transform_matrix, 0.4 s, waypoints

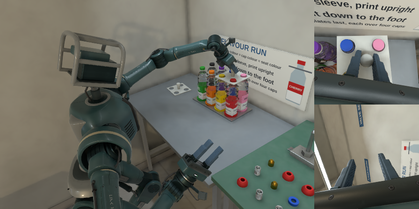R 411 -275 256, 75 17 63, 62 14 -77, 50. L 700 253 257, 56 12 -82, 19 -98 -2, 25. Base. Camera 224 -805 788, 4 85 -53, 98 -12 -13
right matrix: 0.219 0.620 0.753 0.411 -0.976 0.136 0.171 -0.275 0.003 -0.773 0.635 0.256; gripper: 0.050
left matrix: 0.808 0.191 0.557 0.700 0.148 -0.981 0.122 0.253 0.570 -0.016 -0.822 0.257; gripper: 0.025
base: 0.000 0.000 0.000

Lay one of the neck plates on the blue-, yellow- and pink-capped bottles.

right matrix: 0.219 0.620 0.753 0.411 -0.976 0.137 0.171 -0.275 0.003 -0.773 0.635 0.256
left matrix: 0.809 0.184 0.558 0.700 0.142 -0.983 0.117 0.253 0.570 -0.016 -0.822 0.246; gripper: 0.000
